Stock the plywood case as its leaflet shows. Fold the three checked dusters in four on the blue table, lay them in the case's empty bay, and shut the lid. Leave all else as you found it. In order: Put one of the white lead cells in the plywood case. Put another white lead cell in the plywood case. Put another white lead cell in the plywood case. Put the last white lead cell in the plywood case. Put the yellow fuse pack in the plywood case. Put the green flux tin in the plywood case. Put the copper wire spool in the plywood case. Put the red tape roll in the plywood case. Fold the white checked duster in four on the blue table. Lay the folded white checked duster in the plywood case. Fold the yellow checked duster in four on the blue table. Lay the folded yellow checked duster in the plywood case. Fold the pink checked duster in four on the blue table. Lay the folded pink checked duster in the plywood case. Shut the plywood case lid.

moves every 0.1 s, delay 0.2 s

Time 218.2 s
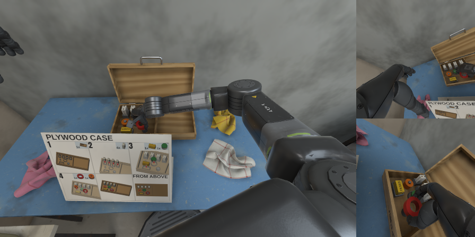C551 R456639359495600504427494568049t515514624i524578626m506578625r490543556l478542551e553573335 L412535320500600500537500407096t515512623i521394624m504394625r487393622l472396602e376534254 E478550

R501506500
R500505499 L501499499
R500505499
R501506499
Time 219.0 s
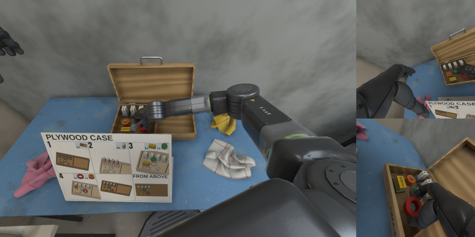C551 R456645360495600504427494568049t515514624i524578626m506578625r490543556l478542551e553576334 L412536320500600500537500407096t515512623i521394624m504394625r487393622l472396602e376534254 E478550

hold
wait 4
R501501500
R501504500
R501506499
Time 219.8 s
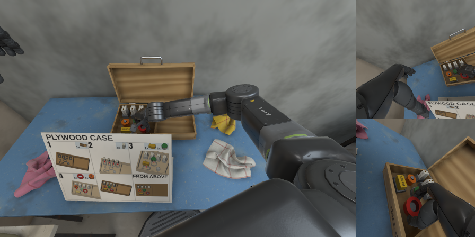C551 R456646360495600504427494568049t515514624i524578626m506578625r490543556l478542551e553577334 L412536320500600500537500407096t515512623i521394624m504394625r487393622l472396602e376534254 E478550

R500506499
hold
hold
R501499499
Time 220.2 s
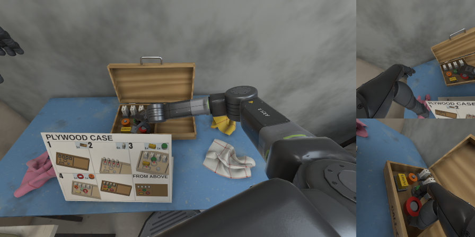C551 R456649360495600504427494568049t515514624i524578626m506578625r490543556l478542551e552578333 L412536320500600500537500407096t515512623i521394624m504394625r487393622l472396602e376534254 E478550

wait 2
Rt501509499i500495499m500496499
Rt500499500i500499500m500499500
Ri500501500m500501500
Rt500499500i500502500m500502500
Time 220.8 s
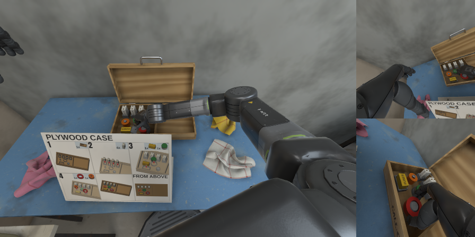C551 R456649360495600504427494568050t515513624i524578625m506578625r490543556l478542551e552578333 L412536320500600500537500407096t515512623i521394624m504394625r487393622l472396602e376534254 E478550

Rt500499500i500503500m500503500
Rt500498500i500503500m500503500
Rt500497500i500503500m500504500
Rt500498500m500504500
Rm500504500
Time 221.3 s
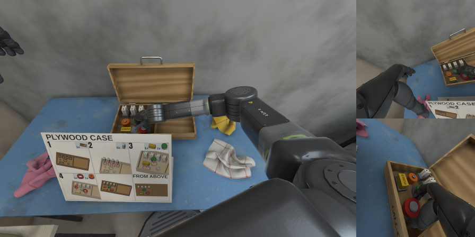C551 R456649360495600504427494568055t515511624i524581626m506581625r490543556l478542551e552578333 L412536320500600500537500407096t515512623i521394624m504394625r487393622l472396602e376534254 E478550

Rm500504500
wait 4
R501493499
R502485498
R502478498i500501500m500499500r500499501l500499501
R504475498t500501500r500497503
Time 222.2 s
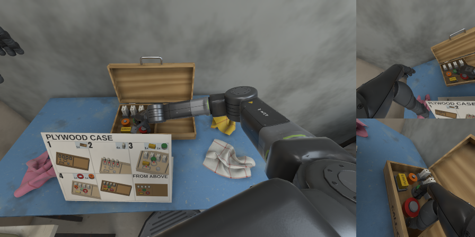C551 R456648360495600504427494568060t515509624i524583626m506585625r490543556l478542551e552578333 L412536320500600500537500407096t515512623i521394624m504394625r487393622l472396602e376535254 E478550

R507472500m500498500r500498506l501498505
R512471502r500499504l501499504
R519471504r500500503
R526474507499502500500r500501504l500500502
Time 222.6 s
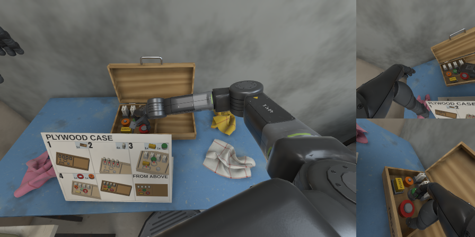C551 R458639360495600504427494568059t515509624i524584626m506584625r490540559l478540553e555573335 L412536320500600500537500407096t515512623i521394624m504394625r487393622l472396602e376534254 E478550

R535479509499503499500
R541484510498504498500r500500502l500500502
R545490510498505498500r500500502l500500502
R546492510498505498500
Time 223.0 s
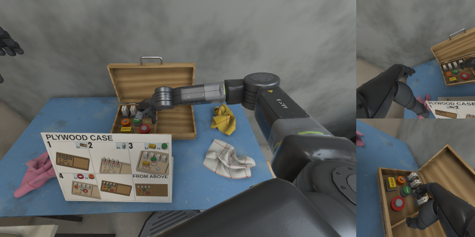C551 R467629362495600504428494570059t515510624i524584626m506584625r490541564l478540557e564567336 L412536320500600500537500407096t515512623i521394624m504394625r487393622l472396602e376534253 E478550

R548493510498505498500r500500501
R548492508498505498500l501500501
R548492506499504498500
R548492503499504499500
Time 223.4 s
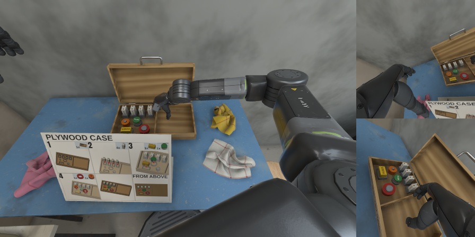C551 R485626366498600501433498574059t515510624i524584626m506584625r490541566l478540559e579563332 L412536320500600500537500407096t515512623i521394624m504394625r487393622l472396602e376534253 E478550

R547492501499503499500
R545492499500503500500
R529494498
R512498498
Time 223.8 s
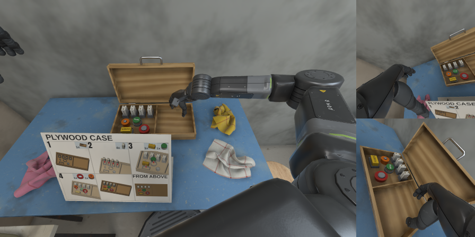C551 R504623368500600500437500578059t515510624i524584626m506584625r490540566l479540559e594559326 L412535320500600500537500407096t515512623i521394624m504394625r487393622l472396602e376535254 E478550

hold
hold
hold
hold
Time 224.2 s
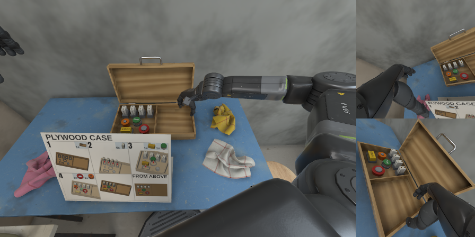C551 R511622368499600501438499579059t515510624i524584626m506584625r490540566l479540559e599558322 L412535320500600500537500407096t515512623i521394624m504394625r487393622l472396602e376535254 E478550

hold
B498498499
B494494497
B487487495
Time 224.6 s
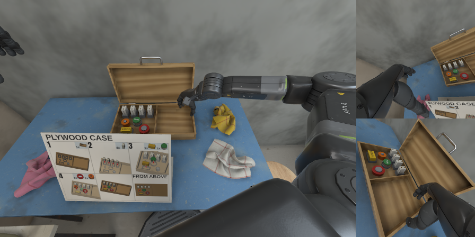C551 R511622368500600500438499579059t515510624i524584626m506584625r490540566l479540559e599558322 L412536320500600500537500407096t515512623i521394624m504394625r487393622l472396602e376535254 E478550

R503498498500500500500 B479480492
B472473489
B465466486
B460461484
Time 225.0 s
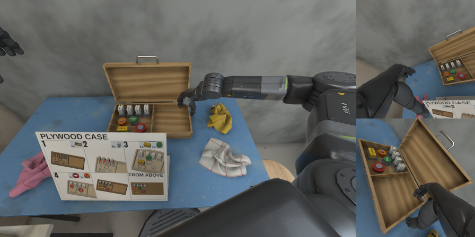C551 R512622367500600500438500579059t515510624i524584626m506584625r490540566l479540559e601558321 L413536320501600500537499407096t515512623i521394624m504394625r487393622l472396602e378534253 E478550

B455457482
B451454480
B449452479
R500499499 B447450478
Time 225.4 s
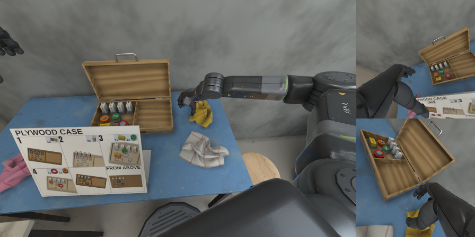C551 R512622367500600500438500579059t515510624i524584626m506584625r490540566l479540559e600558321 L413536320500600500537500407096t515512623i521394624m504394625r487393622l472396602e376534253 E478550

B447449478
B447450479
B449452480
B451454480
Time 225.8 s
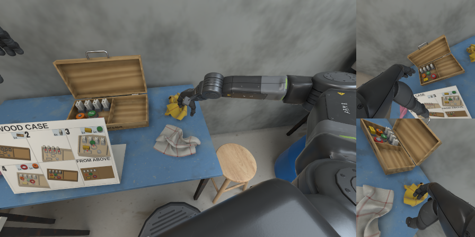C551 R511622368500600500438500579059t515510624i524584626m506584625r490540566l479540559e599558322 L412535320500600500537500407096t515512623i521394624m504394625r487393622l472396602e376534253 E478550

B456458482
B462463484
B467468487
B474474489
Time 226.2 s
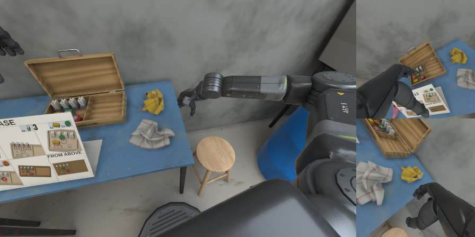C551 R511622368500600500438500579059t515510624i524584626m506584625r490540566l479540559e598558322 L412535320500600500537500407096t515512623i521394624m504394625r487393622l472396602e375535254 E478550

B481482492
B488489495
hold
hold
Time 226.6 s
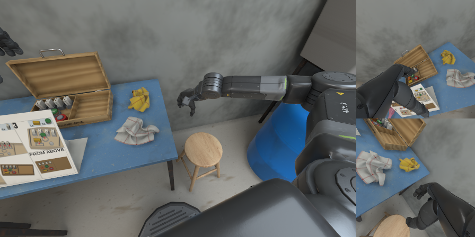C551 R510622368499600500438499579059t515510624i524584626m506584625r490540566l479540559e598558323 L412535320500600500537500407096t515512623i521394624m504394625r487393622l472396602e374535254 E478550

hold
hold
hold
hold
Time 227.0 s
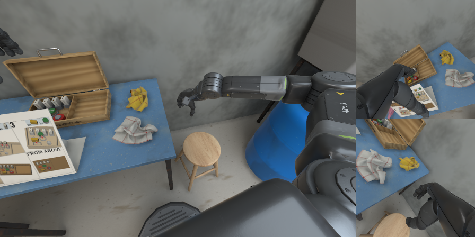C551 R511622368500600500438500579059t515510624i524584626m506584625r490540566l479540559e599558322 L412536320500600500537500407096t515512623i521394624m504394625r487393622l472396602e376535253 E478550

hold
R500499499
hold
hold
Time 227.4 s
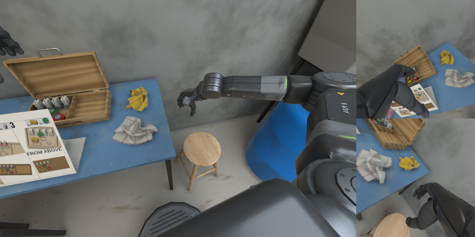C551 R511622368500600500438500579059t515510624i524584626m506584625r490540566l479540559e599558322 L412535320500600500537500407096t515512623i521394624m504394625r487393622l472396602e376534254 E478550

hold
R500499499
R500504499e501511499 L500504499e501510505
R500513499e501525498 L500513499e502523510
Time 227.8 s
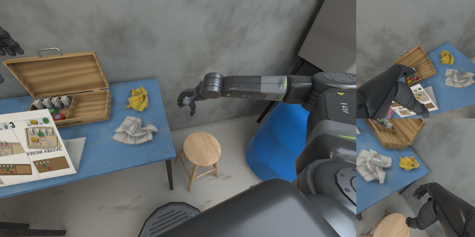C551 R511622368500600500438500579059t515510624i524584626m506584625r490540566l479540559e599558322 L412536320500600500537500407096t515512623i521394624m504394625r487393622l472396602e376534254 E478550

R500523499e501535498 L500523500e502534512
R500526499500500500500e501535499 L499526500e500533509
R500526499e501536499 L499527499e499530505
R500523499e501533500 L500523499e498524503
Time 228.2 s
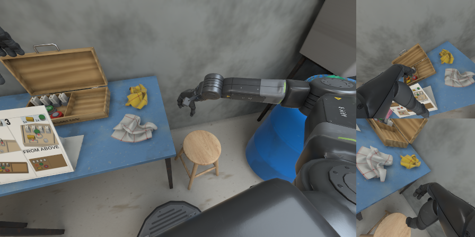C551 R512624367500600500438500579059t515510624i524584626m506584625r490540566l479540559e600561320 L413537320501600500537500407096t515512623i521394624m504394625r487393622l472396602e377537255 E478550

R500522499e501532500 L500522498e497521502
R500521499e501531501 L500521498e497520502
R500520499e501532500 L500521498e497520502
R500516499e502530500 L500517498e497517503
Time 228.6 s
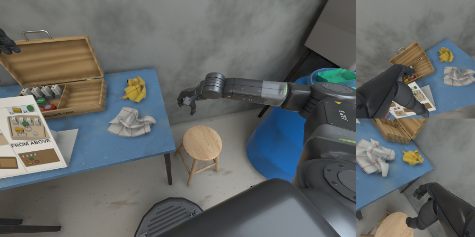C553 R513624364500600500438500579059t515510624i524584626m506584625r490540566l479540559e601564317 L414537317500600500537500407096t515512623i521394624m504394625r487393622l472396602e377538254 E478550

R500510499e502525500 L501510497e499512504
R500502499e501515500
L501497498
hold
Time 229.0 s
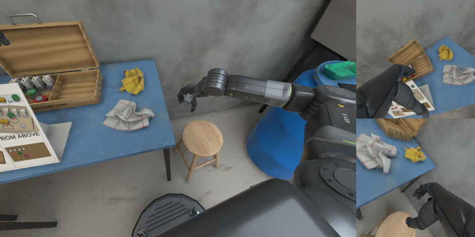C554 R514621361500600500439500579059t515510624i524584626m506584625r490540566l479540559e604567314 L415534313500600500537500407096t515512623i521394624m504394625r487393622l472396602e377536252 E478550

hold
hold
E501500
E516494
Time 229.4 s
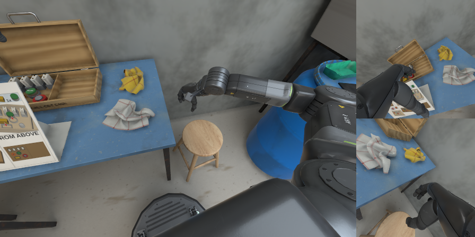C554 R514620361500600500439500579059t515510624i524584626m506584625r490540566l479540559e604568314 L415533313500600500537500407096t515512623i521394624m504394625r487393622l472396602e377536252 E478550

E543485
E570475
E583470
E573473
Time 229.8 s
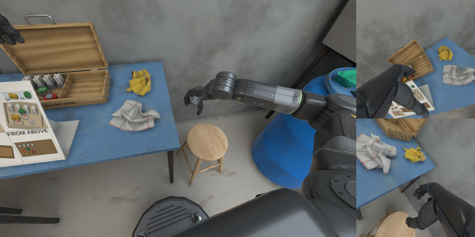C553 R525621359500600500445500584059t515510624i524584626m506584625r490540566l479540559e610568304 L423534320500600500529500404096t515512623i521394624m504394625r487393622l472396602e380536262 E483548

hold
hold
hold
hold
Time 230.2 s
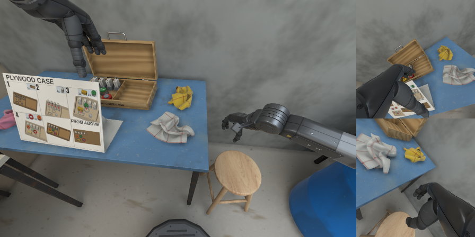C547 R559622345500600500471500596059t515510624i524584626m506584625r490540566l479540559e626570269 L450536336500600500502500400096t515512623i521394624m504394625r487393622l472396602e393538293 E499542

hold
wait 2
L506517505499505500500t500496501i500504501m500504500r500505500l500503502e494501495
L513534511497511501500t500490501i500510501m500510500r500510500l500507504e489501491
L517545514496514501500t500489501i500512501m500512500r500512500l500509504e489502491
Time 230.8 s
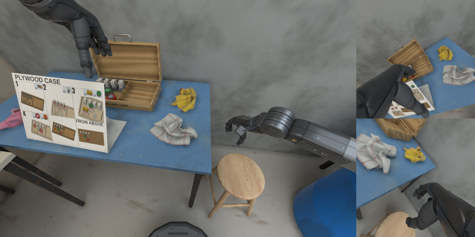C547 R561623344500600500472500596059t515510624i524584626m506584625r490540566l479540559e627570267 L451536337500600500500500400096t515512623i521394624m504394625r487393622l472396602e394538294 E500542

L518544515496514501500t500488500i500512500m500512500r500512500l501510504e496507498
L518544515496513500500t500488500i500511500m500512500r500512500l501508503
L518545515496514500500t500488500i500511500m500512500r500512500l500509502
L518545515496514501500t500488500i500511500m500512500r500512500l500512501
